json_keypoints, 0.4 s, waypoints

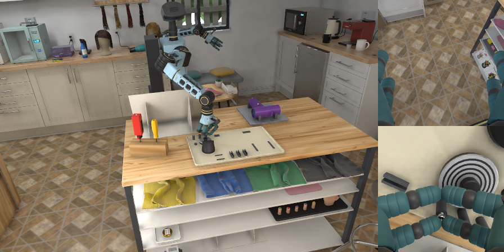R 121 -653 29, -1 0 -100, -87 -49 1, 0, tips 19 -7 108, 19 7 108, -19 8 108, -19 -8 108. L 463 276 316, 75 -25 -61, -32 -95 0, 112, tips 19 66 131, 19 -66 131, -19 -66 131, -19 66 131. Base. Camera -185 -1964 793, 14 88 -46, 98 -18 -6
{"right": {"points": [121.5, -652.8, 149.4, 129.6, -648.0, 29.3, 112.2, -657.8, 29.4], "thumb": [18.6, -6.8, 108.4], "index": [18.6, 7.0, 108.3], "middle": [-18.6, 8.2, 108.0], "ring": [-18.6, -7.6, 108.2]}, "left": {"points": [372.4, 305.8, 388.3, 442.0, 213.2, 315.5, 483.6, 338.2, 315.5], "thumb": [18.6, 66.0, 131.1], "index": [18.6, -66.1, 131.0], "middle": [-18.6, -66.1, 131.0], "ring": [-18.6, 66.1, 131.0]}, "base": [0.0, 0.0, 0.000]}

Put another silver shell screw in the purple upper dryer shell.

{"right": {"points": [121.3, -652.4, 183.0, 129.5, -647.6, 63.0, 112.1, -657.5, 63.1], "thumb": [18.6, -6.1, 107.9], "index": [18.6, 6.2, 107.6], "middle": [-18.6, 7.1, 107.2], "ring": [-18.6, -6.6, 107.6]}, "left": {"points": [372.2, 306.1, 388.3, 441.9, 213.4, 315.6, 483.5, 338.4, 315.5], "thumb": [18.6, 66.1, 131.0], "ring": [-18.6, 66.2, 131.0]}, "base": [0.1, 0.0, 0.000]}
